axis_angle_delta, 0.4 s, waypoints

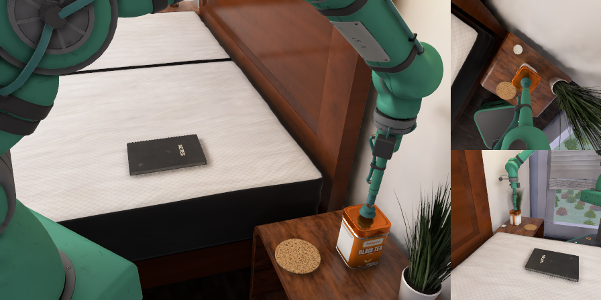R 607 -334 125, 0 0 -100, 0 -100 0, 40. Camera -56 -382 674, 72 42 -55, 51 -86 0

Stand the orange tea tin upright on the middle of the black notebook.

position: 0.0 0.0 -1.5; rotation: -0.54 -0.84 -0.02 0.3; gripper: 0.0
